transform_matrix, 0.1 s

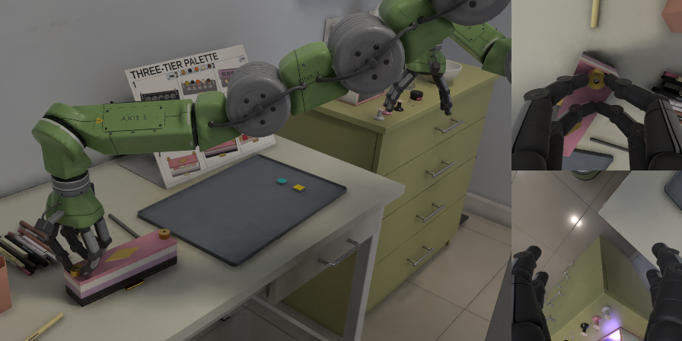R 436 -259 203, 0 0 -100, 60 80 0, 126, tips 18 -74 147, 18 74 147, -18 74 147, -18 -74 147. L 438 640 70, 3 -6 -100, 86 51 0, 16, tips 19 15 146, 18 -17 146, -18 -6 143, -18 6 143. Base. Camera -418 964 695, 69 -57 -44, -61 -79 6
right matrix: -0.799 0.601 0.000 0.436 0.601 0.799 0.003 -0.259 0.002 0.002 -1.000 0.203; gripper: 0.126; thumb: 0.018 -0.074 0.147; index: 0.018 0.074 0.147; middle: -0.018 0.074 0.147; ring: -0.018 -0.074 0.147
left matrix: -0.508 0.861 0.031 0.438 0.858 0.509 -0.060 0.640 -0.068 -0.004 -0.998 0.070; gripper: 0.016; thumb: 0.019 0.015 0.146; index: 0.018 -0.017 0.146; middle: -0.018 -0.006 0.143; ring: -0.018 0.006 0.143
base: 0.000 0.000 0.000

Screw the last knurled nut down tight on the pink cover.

right matrix: -0.799 0.601 0.000 0.436 0.601 0.799 0.003 -0.259 0.002 0.003 -1.000 0.203
left matrix: -0.598 0.800 0.036 0.439 0.798 0.599 -0.058 0.641 -0.068 -0.006 -0.998 0.069; gripper: 0.017; thumb: 0.019 0.016 0.146; index: 0.018 -0.018 0.146; middle: -0.018 -0.007 0.143; ring: -0.018 0.007 0.143
